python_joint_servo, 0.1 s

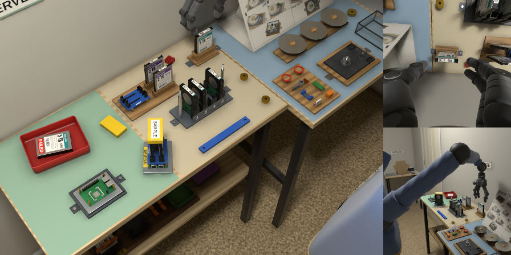R joints 127 10 -122 79 -73 40 60, 863 -4 162, 0 0 -100, -8 100 0, 87, tips 0 -55 177, 15 54 178, -15 54 178. Torso joints 443. Camera -95 732 1170, 50 -36 -79, -58 -81 0
arm.servo_j([2.220, 0.169, -2.136, 1.375, -1.274, 0.700, 1.050])
arm.gripper.move(0.087)
arm.move_thumb(0.000, -0.055, 0.177)
arm.move_index(0.015, 0.054, 0.178)
arm.move_middle(-0.015, 0.054, 0.178)
torso.move(0.443)

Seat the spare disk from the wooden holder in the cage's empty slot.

arm.servo_j([2.206, 0.176, -2.134, 1.385, -1.266, 0.681, 1.059])
arm.move_thumb(0.000, -0.056, 0.177)
